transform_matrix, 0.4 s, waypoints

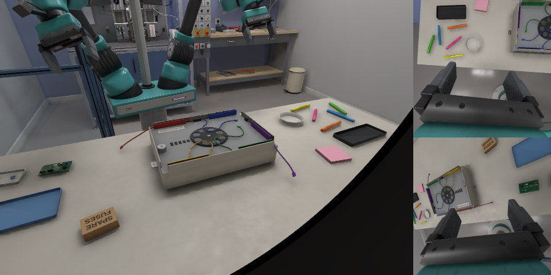R 575 -340 302, 55 11 -83, -26 -92 -30, 94. L 555 326 317, 61 -2 -79, -25 -95 -17, 94. Camera 1254 -341 422, -74 43 -52, 51 86 -1
right matrix: 0.796 -0.260 0.547 0.575 -0.378 -0.919 0.115 -0.340 0.472 -0.298 -0.829 0.302; gripper: 0.094
left matrix: 0.755 -0.248 0.607 0.555 -0.297 -0.955 -0.020 0.326 0.585 -0.165 -0.794 0.317; gripper: 0.094

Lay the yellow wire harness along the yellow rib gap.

right matrix: 0.804 -0.275 0.528 0.582 -0.379 -0.920 0.098 -0.335 0.458 -0.279 -0.844 0.297; gripper: 0.053
